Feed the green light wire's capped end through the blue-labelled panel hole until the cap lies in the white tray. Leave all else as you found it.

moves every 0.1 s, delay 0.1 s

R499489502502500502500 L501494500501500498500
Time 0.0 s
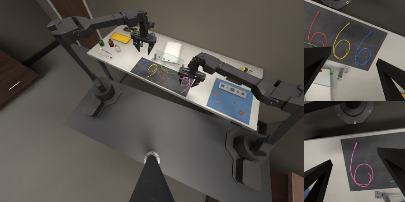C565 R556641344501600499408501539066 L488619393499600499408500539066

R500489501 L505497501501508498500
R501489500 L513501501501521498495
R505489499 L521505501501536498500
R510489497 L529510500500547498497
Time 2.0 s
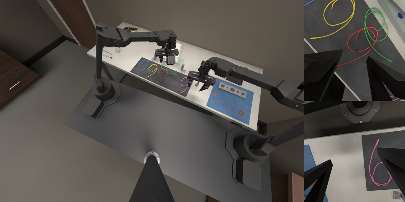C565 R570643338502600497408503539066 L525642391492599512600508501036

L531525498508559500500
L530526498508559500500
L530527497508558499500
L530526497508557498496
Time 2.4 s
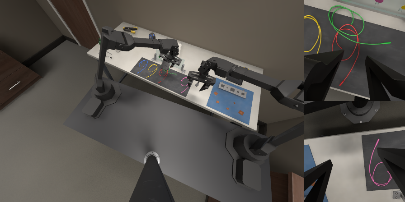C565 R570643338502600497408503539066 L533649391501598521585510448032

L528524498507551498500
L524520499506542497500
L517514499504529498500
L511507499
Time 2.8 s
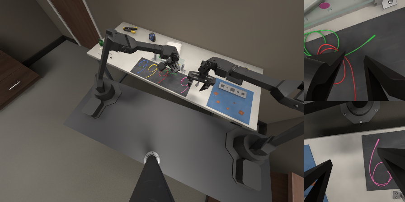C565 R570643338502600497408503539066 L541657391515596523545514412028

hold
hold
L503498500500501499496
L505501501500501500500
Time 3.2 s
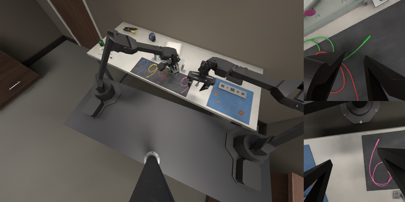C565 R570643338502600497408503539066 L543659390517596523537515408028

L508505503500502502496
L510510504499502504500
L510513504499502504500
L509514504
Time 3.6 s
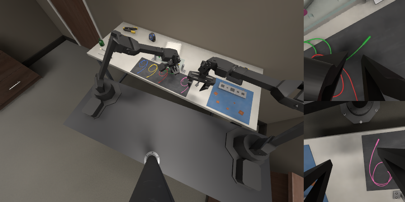C565 R570643338502600497408503539066 L544663391514597521535516408021

L509512504500501501497
L506510503
L503507502500500500500
L502503502
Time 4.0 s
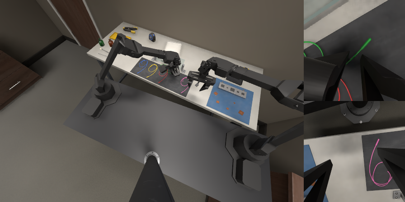C565 R570643338502600497408503539066 L545669391510597520534516407018

hold
hold
L503499502501500499483
hold
hold
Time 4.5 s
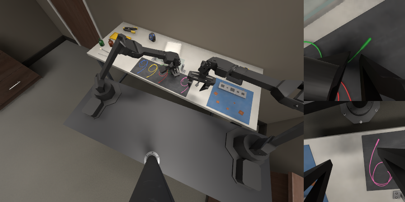C565 R570643338502600497408503539066 L545669391510597520534516407001

hold
hold
hold
L506476504500497495500
L508455505499495491500
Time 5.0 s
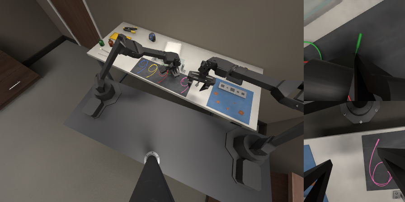C565 R570643338502600497408503539066 L545669391510597520534516407001

L508438504497491489500
L508421504495488487500
L508411503495486487500
L506407503495485487500
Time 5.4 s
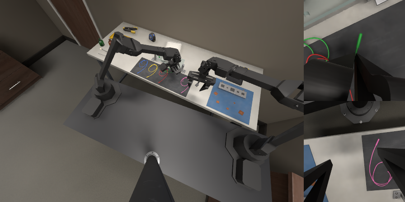C565 R570643338502600497408503539066 L545661391513598516542509410001

L504404502496484487500
L502402502498484487500
L493406501501483488500
L481415501504482488500
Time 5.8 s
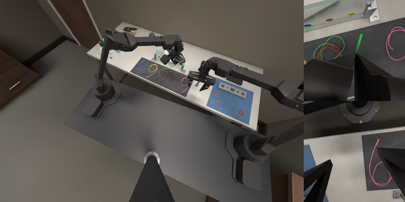C565 R570642338502600498408503539066 L544638391517598513560500420001

L465434503507480488500
L451458506509479487500
L454487513510480487500
L465510522511482488500
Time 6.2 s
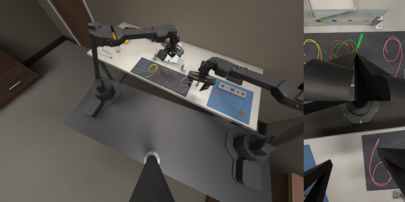C565 R570642338502600498408503539066 L533628392522595524576499435001

L483532528510486491500
L497545530508490494500
L507543528507494495500
L512543525505497497500
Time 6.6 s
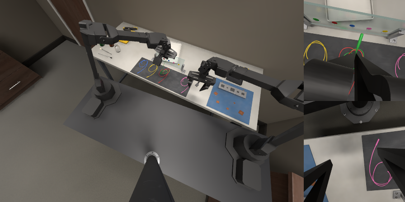C565 R570642338502600498408503539066 L530640400525590535584498446001

L511533521
L509523516502499498500
L507512511
hold
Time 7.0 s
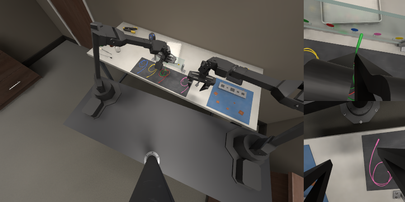C565 R570642338502600498408503539066 L531650404524590537585499447001

hold
hold
hold
L505502505500498498500
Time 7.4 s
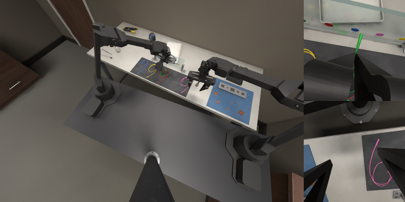C565 R570642338502600498408503539066 L532652405524590537585499447001

L504511505499496499500
L503521506498493500500
L502526507497492501500
L504523509498494501500
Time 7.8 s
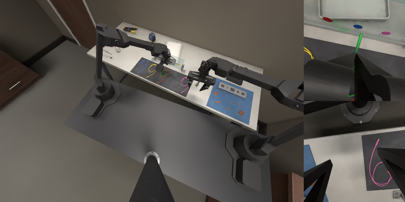C565 R570642338502600498408503539066 L532657405521591536587499451001

L505516510499496501500
L505507509
hold
hold
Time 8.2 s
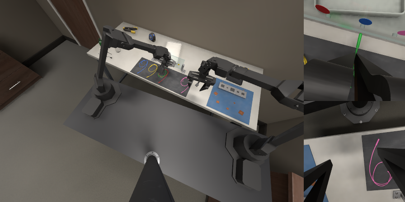C565 R570642338502600498408503539066 L532664407518592535589500455001

hold
L504493504
hold
L505493506
L506493508
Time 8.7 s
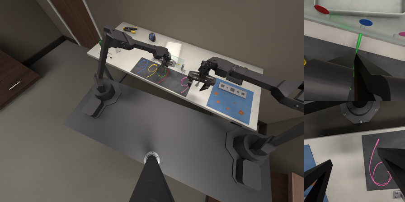C565 R570642338502600498408503539066 L532664407518592535589500455001

L507493509
L507494509
L507494509
L507494508
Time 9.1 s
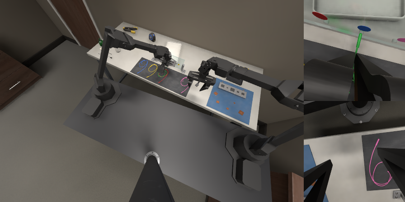C565 R570642338502600498408503539066 L533664409517592535589500455001

hold
hold
L504493505
hold
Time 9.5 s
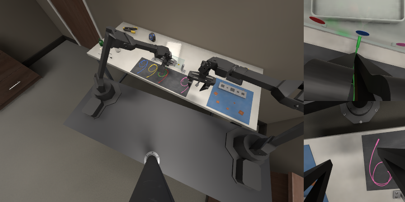C565 R570642338502600498408503539066 L534664410517592535589500455001

hold
hold
hold
L504491505500500498500
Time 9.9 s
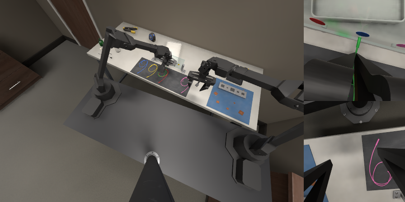C565 R570642338502600498408503539066 L534664410517592535589500455001

L505489507499500499500
L506487510
L507488512499499499500
L507489513
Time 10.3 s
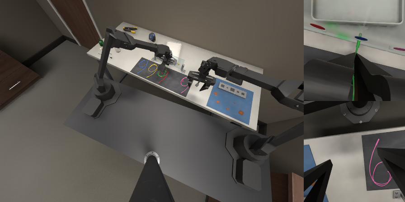C565 R570642338502600498408503539066 L534663411517593534589500455001

L507490512
L506491510
hold
hold
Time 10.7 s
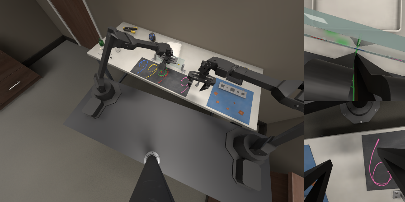C565 R570642338502600498408503539066 L535663413517593533590500455001

hold
hold
hold
L503493503501500498523
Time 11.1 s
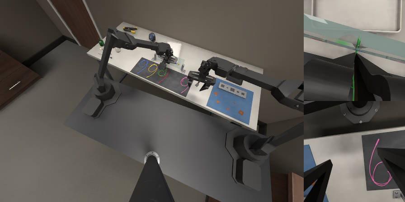C565 R570642338502600498408503539066 L535663414517593533590500455001

hold
hold
hold
L503492502501500498513
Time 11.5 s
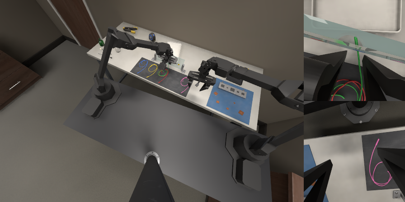C565 R570642338502600498408503539066 L535663414517593533590500455024

L501487497502500497500
L499482490502500495516
L496483482502501495500
L496480477503502494509
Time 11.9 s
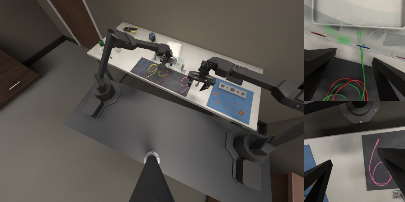C565 R570642338502600498408503539066 L534665411516593533590500456053

L496480478
L497482482503502495500
L500482489
hold
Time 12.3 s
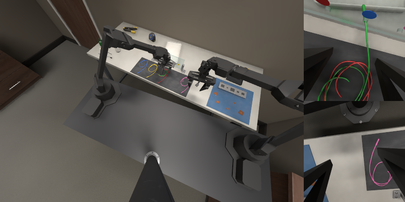C565 R570642338502600498408503539066 L531666405517593533589499455062

hold
hold
L510486495501495497480
L515494489499489499464
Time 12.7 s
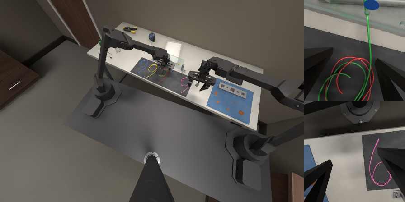C565 R570642338502600498408502539066 L530666404517593533589500455062

L519497485498485499500
L518502484498486500500
L514500489499491500500
hold
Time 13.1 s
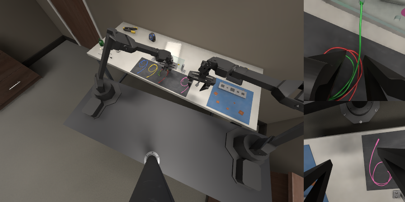C565 R570642338502600498408502539066 L534667400512594533595499469026

hold
hold
L505493501501500498474
hold
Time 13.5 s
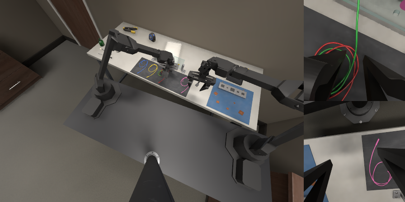C565 R570642338502600498408502539066 L535667399510594533596500471026

hold
hold
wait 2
L501484502501507497500
L497475504502515496500
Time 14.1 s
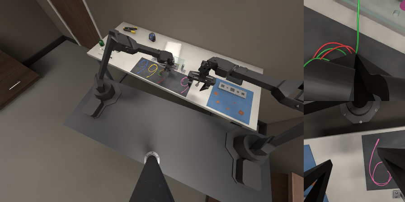C565 R570642338502600498408502539066 L535667399510594533596500471000

L492470506502521496500
L491463509503523494500
L492464511503522494500
L493469512503519495500
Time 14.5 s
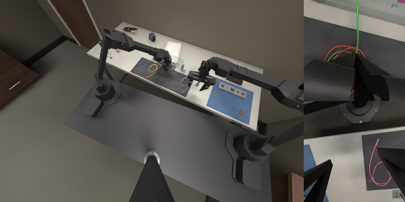C565 R570642338502600498408502539066 L531666399517594530587501450000

L498480515502511496500
L503490517502502497500
L509492521504496495500
L515493526506495493500
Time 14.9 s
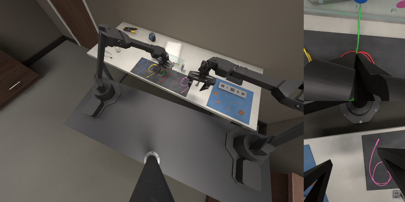C565 R570642338502600498408502539066 L529664403521594528580500440000

L517494528508495492500
L516493529508495493500
L514492525506495495500
L511492520503495497500
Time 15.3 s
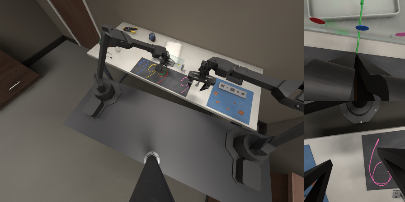C565 R570642338502600498408502539066 L533664411524590536584500445000

L508492514502496498500
hold
hold
hold
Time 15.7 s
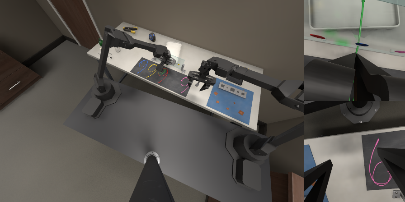C565 R570642338502600498408502539066 L534664413523590537585500448000

hold
hold
hold
L504493504501499498517
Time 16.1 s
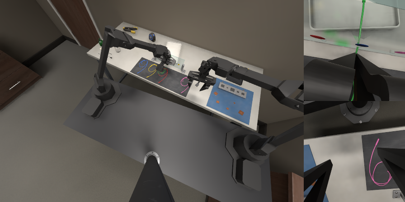C565 R570642338502600498408502539066 L534664413523590537585500448000

hold
hold
L504492504
L504489504
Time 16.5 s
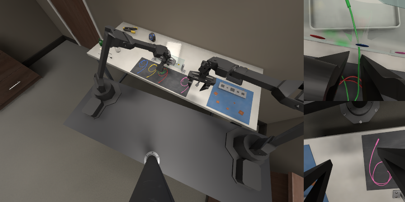C565 R570642338502600498408502539066 L534664413523590537586500448017

L505474502502500497500
L505457500502501495500
L505442499501501495503
L507427500500502495505
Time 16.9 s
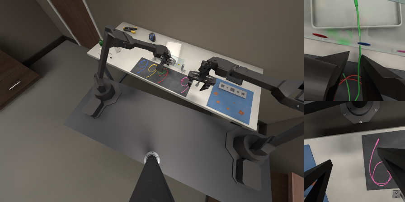C565 R570642338502600498408502539066 L534661412522591536585500448018

L507417500498504497500
L506415503494506500507
L508424511488506503500
L510438520483506506509
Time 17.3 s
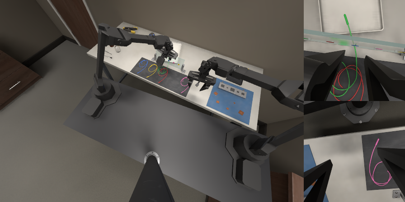C565 R570642338502600498408502539066 L534647412520593530583500444029

L511458529482505505500
L511482533483503505500
L512491535485502503500
L511501533488501500506
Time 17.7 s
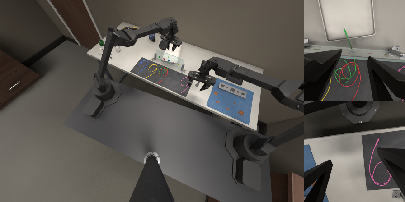C565 R570642338502600498408502539066 L538635420515598512580495440038

L511516530491501497500
L508528523495501496504
L506535515497500498500
L503533508498500500500
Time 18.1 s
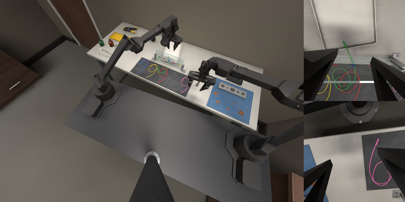C565 R570642338502600498408502539066 L541642428515599501579489440048

L502528503498500501500
L501519501
L500509501499500500500
L500502501500500499503
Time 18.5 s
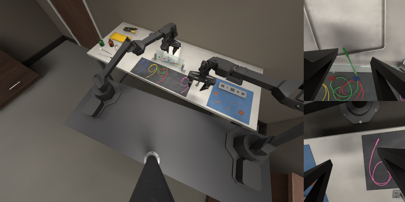C565 R570642338502600498408502539066 L541653428512599498579489440048

hold
hold
hold
hold
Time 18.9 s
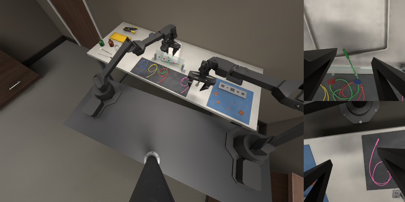C565 R570642338502600498408502539066 L541654428512599498579489440051

L501491502
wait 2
L500482503505495500492
L498475503508490501487
L497480503509488503500
L498484501508490502500
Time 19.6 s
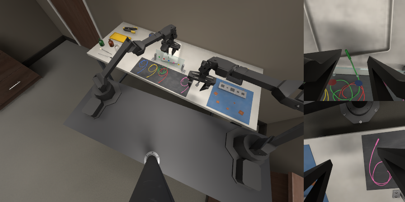C565 R570642338502600498408502539066 L540656429509600499582492443038

L499493501506494501500
L499503500503497501494
L501501501
L502496501502499499468
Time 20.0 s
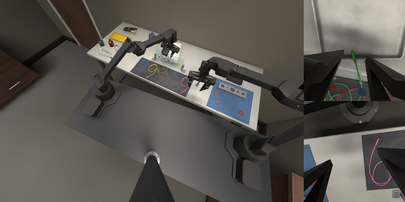C565 R570642338502600498408502539066 L538660428503600504587500451032

hold
hold
hold
hold
